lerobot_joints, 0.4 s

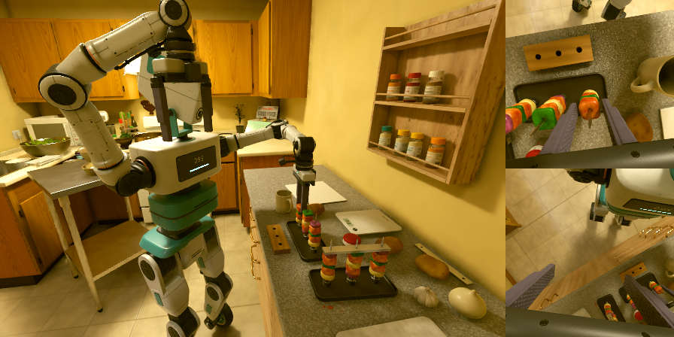R joints 169 24 -128 75 -26 115 -139, 323 -185 1383, 0 0 -100, 0 100 0, 128. L joints 109 41 -104 94 -76 87 -90, 491 213 1022, 0 0 -100, -63 77 0, 45. Torso joints 391. Base. Camera 779 -590 1487, -51 79 -33, 84 54 -2
{"right_j1.pos": 169.0, "right_j2.pos": 23.6, "right_j3.pos": -127.9, "right_j4.pos": 74.5, "right_j5.pos": -25.6, "right_j6.pos": 115.2, "right_j7.pos": -139.3, "right_grip.pos": 100, "left_j1.pos": 108.6, "left_j2.pos": 41.4, "left_j3.pos": -104.3, "left_j4.pos": 93.6, "left_j5.pos": -76.1, "left_j6.pos": 87.4, "left_j7.pos": -90.5, "left_grip.pos": 36, "t1.pos": 390.9, "forward.pos": 0.0, "left.pos": 0.0, "turn_left.pos": 0.0}

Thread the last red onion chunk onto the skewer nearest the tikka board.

{"right_j1.pos": 169.0, "right_j2.pos": 23.7, "right_j3.pos": -128.0, "right_j4.pos": 74.9, "right_j5.pos": -25.7, "right_j6.pos": 114.9, "right_j7.pos": -139.2, "right_grip.pos": 100, "left_j1.pos": 113.7, "left_j2.pos": 41.0, "left_j3.pos": -102.9, "left_j4.pos": 90.7, "left_j5.pos": -72.1, "left_j6.pos": 92.7, "left_j7.pos": -92.0, "left_grip.pos": 36, "t1.pos": 392.3, "forward.pos": 0.0, "left.pos": 0.0, "turn_left.pos": 0.0}
